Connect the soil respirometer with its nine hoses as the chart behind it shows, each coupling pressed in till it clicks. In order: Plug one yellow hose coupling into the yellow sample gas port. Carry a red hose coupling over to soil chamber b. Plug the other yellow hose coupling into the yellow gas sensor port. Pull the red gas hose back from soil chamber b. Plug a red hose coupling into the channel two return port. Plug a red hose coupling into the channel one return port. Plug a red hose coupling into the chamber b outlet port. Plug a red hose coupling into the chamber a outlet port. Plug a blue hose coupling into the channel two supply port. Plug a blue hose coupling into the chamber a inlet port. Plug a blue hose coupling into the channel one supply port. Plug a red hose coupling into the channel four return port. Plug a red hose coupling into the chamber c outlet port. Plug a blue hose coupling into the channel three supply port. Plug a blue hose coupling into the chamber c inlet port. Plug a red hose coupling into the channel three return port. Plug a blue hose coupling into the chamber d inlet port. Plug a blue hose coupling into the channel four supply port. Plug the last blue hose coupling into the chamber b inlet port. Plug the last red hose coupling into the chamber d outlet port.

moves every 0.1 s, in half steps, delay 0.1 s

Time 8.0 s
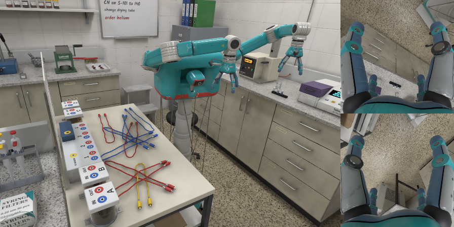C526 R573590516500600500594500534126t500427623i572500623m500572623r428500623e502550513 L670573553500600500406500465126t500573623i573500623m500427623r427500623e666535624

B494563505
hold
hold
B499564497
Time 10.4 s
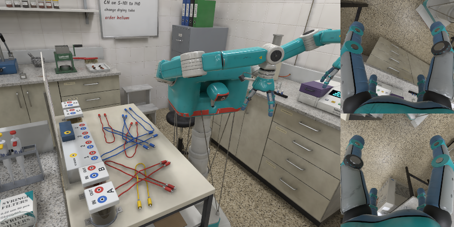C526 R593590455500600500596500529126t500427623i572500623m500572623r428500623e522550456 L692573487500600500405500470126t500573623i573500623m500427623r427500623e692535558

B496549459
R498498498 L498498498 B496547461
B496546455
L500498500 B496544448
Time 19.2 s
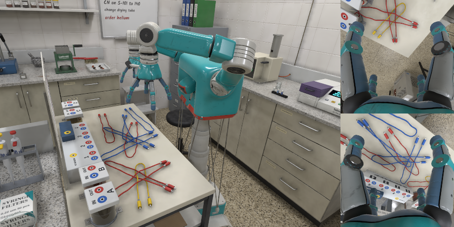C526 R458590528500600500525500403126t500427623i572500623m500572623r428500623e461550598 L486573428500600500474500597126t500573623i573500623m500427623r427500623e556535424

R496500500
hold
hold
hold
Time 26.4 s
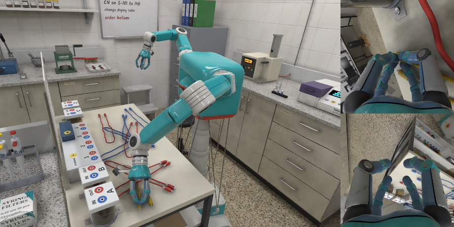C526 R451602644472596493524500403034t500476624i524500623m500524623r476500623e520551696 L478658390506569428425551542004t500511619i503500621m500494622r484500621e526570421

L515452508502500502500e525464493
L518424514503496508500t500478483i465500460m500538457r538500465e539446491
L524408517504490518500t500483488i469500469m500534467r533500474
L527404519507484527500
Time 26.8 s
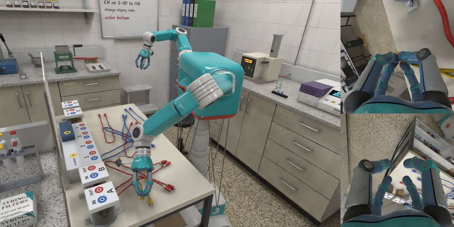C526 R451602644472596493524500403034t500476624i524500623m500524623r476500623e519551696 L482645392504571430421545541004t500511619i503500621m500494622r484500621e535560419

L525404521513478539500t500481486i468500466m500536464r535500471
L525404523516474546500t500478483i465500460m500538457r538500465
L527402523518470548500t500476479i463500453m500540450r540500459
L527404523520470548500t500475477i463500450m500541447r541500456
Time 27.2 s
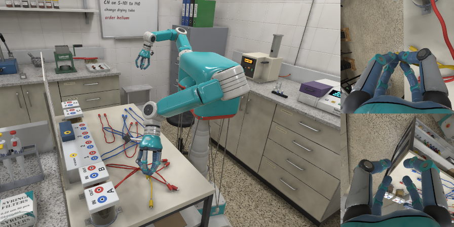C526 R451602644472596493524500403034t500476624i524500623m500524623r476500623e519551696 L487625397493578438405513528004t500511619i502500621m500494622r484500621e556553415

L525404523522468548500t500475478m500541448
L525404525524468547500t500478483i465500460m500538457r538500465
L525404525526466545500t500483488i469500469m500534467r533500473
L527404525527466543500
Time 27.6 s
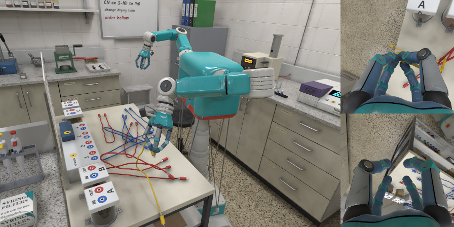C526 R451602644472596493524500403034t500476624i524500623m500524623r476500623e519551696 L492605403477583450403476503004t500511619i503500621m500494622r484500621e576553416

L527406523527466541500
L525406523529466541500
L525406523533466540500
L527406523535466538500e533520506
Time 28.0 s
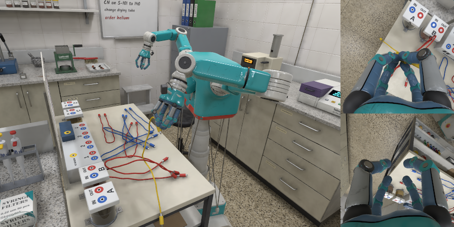C526 R451602644472596493524500403034t500476624i524500623m500524623r476500623e519551696 L498585408463585461418451472004t500512619i503500621m500494622r484500621e588556418

L527406525535468536500e523520503
L525406525537468536500e514514502
L523408523538468534500
L525408523536470530500
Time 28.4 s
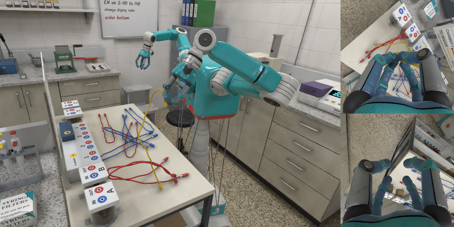C526 R451602644472596493524500403034t500476624i524500623m500524623r476500623e520551696 L503565414449582474442445440004t500512619i503500621m500494622r484500621e592559418

L525406525531476524500
L523406525524484517500t500481486i468500466m500536464r535500471
L518410530513490510500t500478483i465500460m500538457r538500465
L512420535t500476479i463500453m500540450r540500459
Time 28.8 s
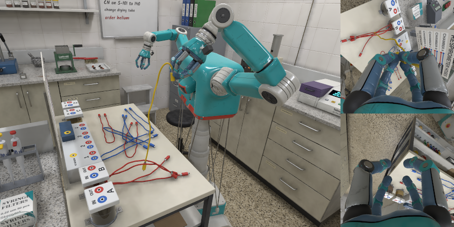C526 R451602644472596493524500403034t500476624i524500623m500524623r476500623e520551696 L508545420441579481458451423004t500512619i503500621m500494622r484500621e589555418

L499448538502498502500t500475477i463500450m500541447r541500456
L481482543t500475478m500541448
L465520545
L451546544
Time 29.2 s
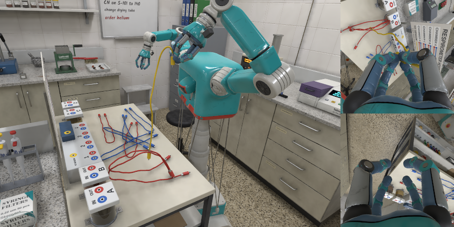C526 R451602644472596493524500403034t500476624i524500623m500524623r476500623e520551696 L505541429441579481460451423004t500511619i502500620m500494622r484500621e584550418

L442562539
L439566532500502500500
L437566526
L432564520
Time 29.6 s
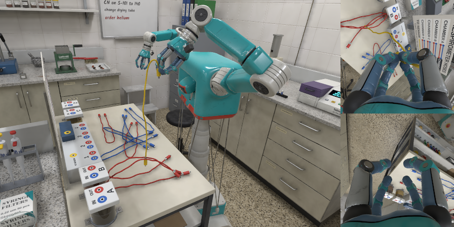C526 R451602644472596493524500403034t500476624i524500623m500524623r476500623e520551696 L491555436442579481459452423004t500511619i502500620m500494622r484500621e580548418

L429564513
L427562509
L426560507e456482501
L426562507
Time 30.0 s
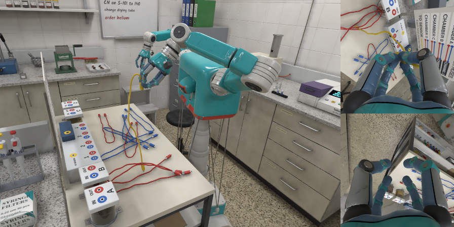C526 R451602644472596493524500403034t500476624i524500623m500524623r476500623e520551696 L476570438442579481459452423004t500511619i502500620m500494622r484500621e571545418

L426560507
L426562505
L428560505
L428560505500502502500
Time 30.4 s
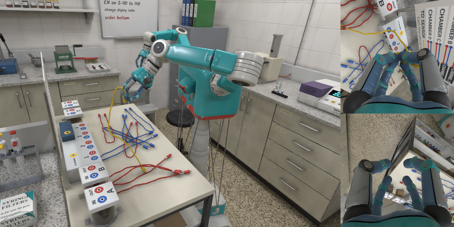C526 R451602644472596493524500403034t500476624i524500623m500524623r476500623e520551696 L459583440442579481459451423004t500511619i502500620m500494622r484500621e557543419

L426560507
L426562507e425504513
L426562505e424508517
L426560505e424516519
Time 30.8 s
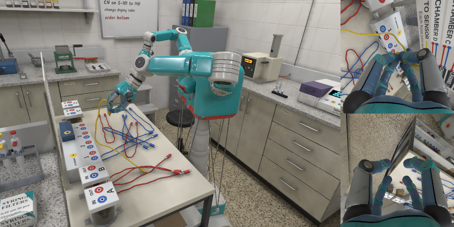C526 R451602644472596493524500403034t500476624i524500623m500524623r476500623e520551696 L443597441441579481459451423004t500511619i502500620m500494622r484500621e541544422

L428562505e424522521
L428562505500500500500
L428560505
L428562503
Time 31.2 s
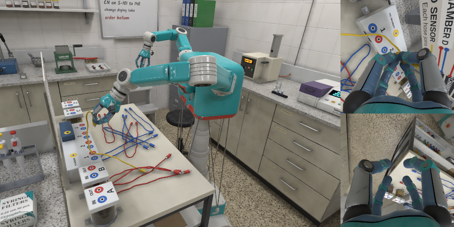C526 R451602644472596493524500403034t500476624i524500623m500524623r476500623e520551696 L427611443442579481459451423004t500511619i502500620m500494622r484500621e524550428

L429564499
L433564492
L440562485
L447560482
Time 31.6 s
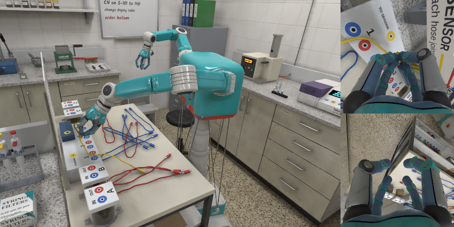C526 R451602644472596493524500403034t500476624i524500623m500524623r476500623e520551696 L412625441441579482459451423004t500511619i502500620m500494622r484500621e511561434

L464544482
L478526489
L491510493t500476480i464500455m500540452r540500460
L500500498t500481485i467500464m500536462r536500469
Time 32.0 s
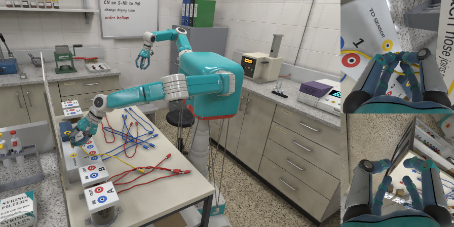C526 R451602644472596493524500403034t500476624i524500623m500524623r476500623e520551696 L406632439441579482459451423004t500511619i502500620m500494622r484500621e506568438

Lt500483488i470500469m500534467r533500473
hold
hold
hold
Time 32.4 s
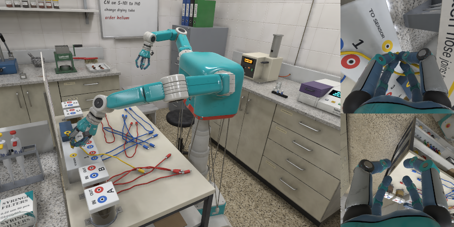C526 R451602644472596493524500403034t500476624i524500623m500524623r476500623e520551696 L406632439441579481459451423004t500511619i503500621m500494622r484500621e506568438

L502496500
L504496500
hold
hold
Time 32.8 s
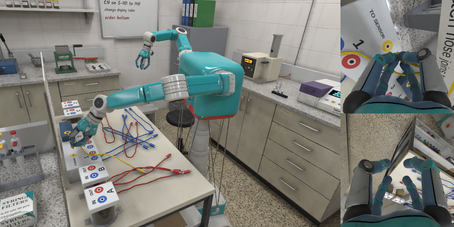C526 R451602644472596493524500403034t500476624i524500623m500524623r476500623e520551696 L406632439441579481459451423004t500511619i503500621m500494622r484500621e507568437

hold
L503504496
L505514493498500502500
L505520491497502504500
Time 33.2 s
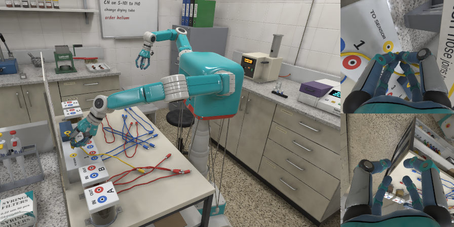C526 R451602644472596493524500403034t500476624i524500623m500524623r476500623e520551696 L407634438441578481459450423004t500512619i503500621m500494622r484500621e507569437

L503522492
L503518494
L500512498500500502500
L498508502
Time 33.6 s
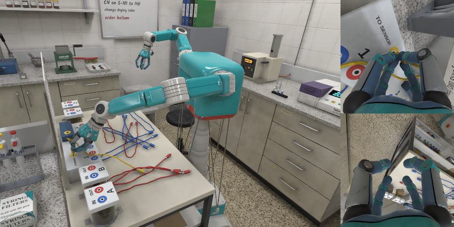C526 R451602644472596493524500403034t500476624i524500623m500524623r476500623e520551696 L407638437439577481460449424004t500512619i503500621m500494622r484500621e507571436

L497508504
L498508502502500498500
L500508500
L502516498503500496500t500480485i467500463m500537461r537500468
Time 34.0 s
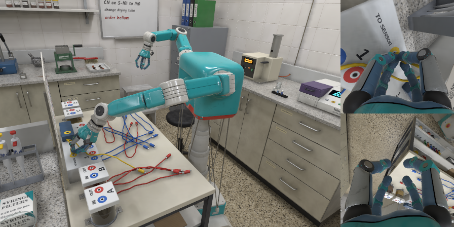C526 R451602644472596493524500403034t500476624i524500623m500524623r476500623e520551696 L406640437439577482459450424004t500512619i502500620m500494622r484500621e506572437

L502526498505500495500t500477481i464500457m500539454r539500462
L502534498505500495500t500474478i463500451m500541448r541500457
L504540498503500494500
L502540498503500494500
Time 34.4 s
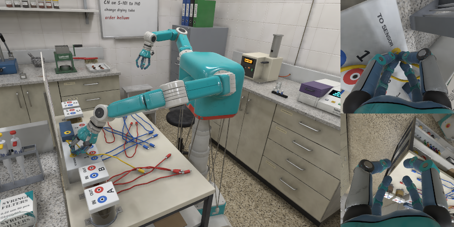C526 R451602645471596493524500403034t500476624i524500623m500524623r476500623e520551696 L406642437440578484459453422003t500511619i502500620m500494622r484500621e506575438

L502530498t500475478
Re500500500 L502520500498500496500e495500507
L502510502494500499500e497490504
L502506502494500501500e500492502
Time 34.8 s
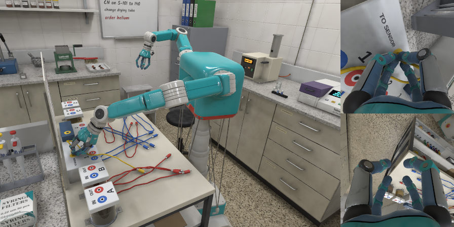C526 R451602644472596493524500403034t500476624i524500623m500524623r476500623e520551696 L406642437439578483459451423003t500511619i502500620m500494622r484500621e506573438

L502502502496500500500
L502502500496500500500
hold
L502500500
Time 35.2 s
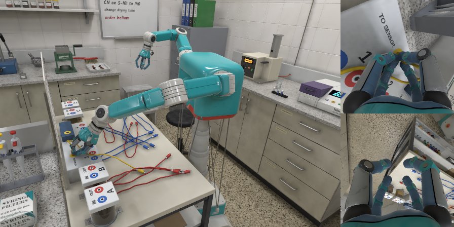C526 R451602644472596493524500403034t500476624i524500623m500524623r476500623e520551696 L406642437438576481460448424003t500511619i502500620m500494622r484500621e506573438

hold
hold
L502496500
L502492500m500540449
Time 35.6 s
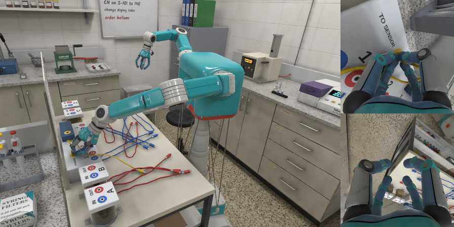C526 R451602644472596493524500403034t500476624i524500623m500524623r476500623e520551696 L406642437438576481460449424003t500511619i502500620m500494622r484500621e506572438

Lt500482486i471500468m500533466r535500471
L502490500t500498498i496500493m500508491r514500492
Lt500511504i518500502m500485501r495500501
Lt500513505i521500503m500482502r492500502
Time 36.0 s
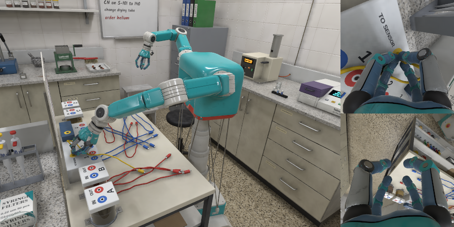C526 R451602644472596493524500403034t500476624i524500623m500524623r476500623e520551696 L406641437439577481459449424008t500513619i505500619m500491620r484500621e506572438

Lt500514505m500485503r490500502
Lr491500502
Lt500501500m500494501r497500500
Lm500494501r501500500
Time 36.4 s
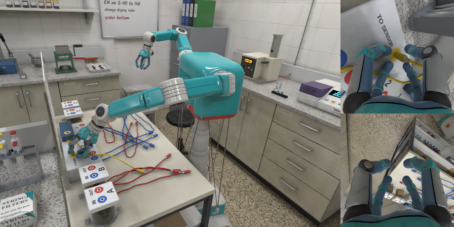C526 R451602644472596493524500403034t500476624i524500623m500524623r476500623e520551696 L406640437438576481460448424032t500526624i523500623m500481622r474500623e506572438

Lm500493501
L502496502m500493502
L508488503t500499500m500492502
L515478506m500493502
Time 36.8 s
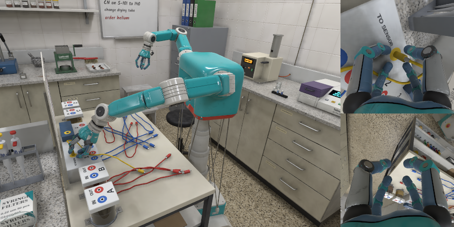C526 R451602644472596493524500403034t500476624i524500623m500524623r476500623e520551696 L407640437439577481460449424035t500524623i523500623m500476623r476500623e506571437

L523466509m500496501
L532458512m500501500
L536456512m500503500
L536456512
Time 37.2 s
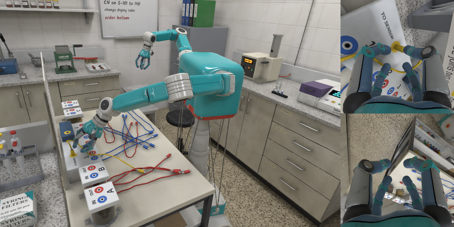C526 R451602644472596493524500403034t500476624i524500623m500524623r476500623e520551696 L413632439439576480460448424036t500524623i524500623m500474624r477500623e512564433

L534460512500500498500
L529464510499500494500e519466494
L527464509498502486500
L525466509495504476500
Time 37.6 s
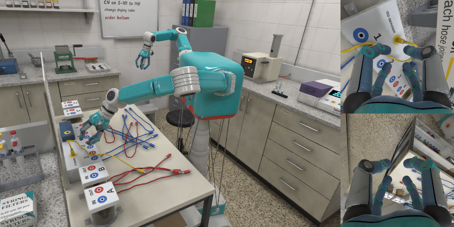C526 R451602644472596493524500403034t500476624i524500623m500524623r476500623e520551696 L419625441442579480457450425035t500524623i524500623m500476624r477500623e516557431

L525468509491506463500
L524470511490508453500
L526472513489510447500
L528474513491510445500
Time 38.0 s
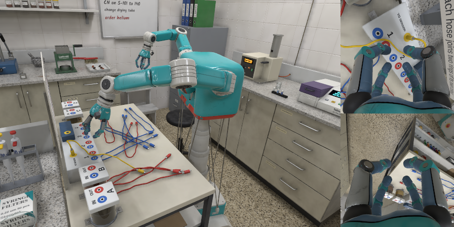C526 R451602644472596493524500403034t500476624i524500623m500524623r476500623e520551696 L426619443469592476438461431035t500524623i524500623m500476624r477500623e511553437

L528474515493510444500
L530478514495510444500
L530482516495512444500
L532488516497512444500
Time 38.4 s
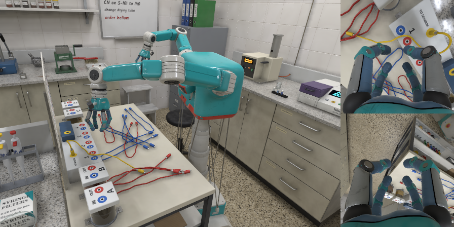C526 R451602644472596493524500403034t500476624i524500623m500524623r476500623e520551696 L433614446506596473422487438035t500524623i524500623m500476624r477500623e501554449

L532494516497510444500
L534500518499510446500
L535508520500508452500
L532512518501506460500
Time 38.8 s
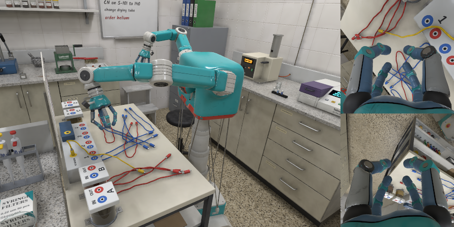C526 R451602644472596493524500403034t500476624i524500623m500524623r476500623e520551696 L440614450540587471419518444035t500524623i524500623m500476624r477500623e492564464

L530518514501504474500
L528524513500502486500
L524524511499500494500
L519520510500500498500
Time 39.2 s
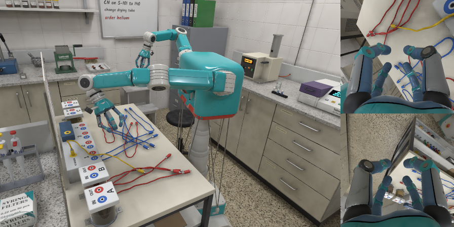C526 R451602644472596493524500403034t500476624i524500623m500524623r476500623e520551696 L446619453551581470421529446035t500524623i524500623m500476624r477500623e491567464

L511510507
hold
hold
L514498496
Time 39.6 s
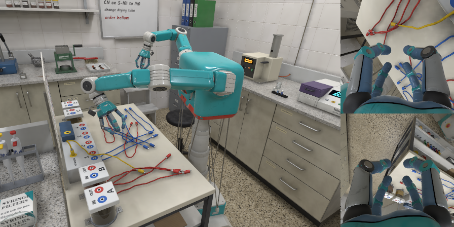C526 R451602644472596493524500403034t500476624i524500623m500524623r476500623e520551696 L447621454551580470421530446035t500524623i524500623m500476624r477500623e492567463

L530498494502500500500e518472468
L555498489504500498500e536452449
L583500484503500496500
L606500477505500495500
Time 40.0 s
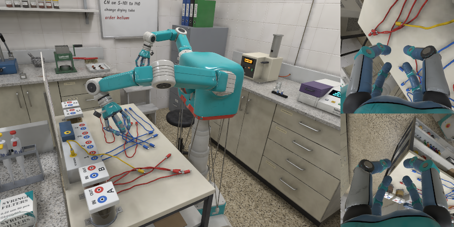C526 R450602644472596493524500403034t500476624i524500623m500524623r476500623e520551696 L458622451553580471422532447035t500524623i524500623m500476624r477500623e499558452

L618502475507500495500
L610502476507500495500
L592504481505500495500
L573508485505500493500
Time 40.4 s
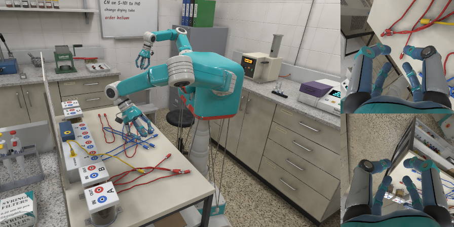C526 R451602644472596493524500403034t500476624i524500623m500524623r476500623e519551696 L481623445555579474423537448035t500524623i524500623m500476624r477500623e514551435

L565514488505498493500
L561522486505498493500
L559528487505500493500e531504476
L557534487505500495500e528506478
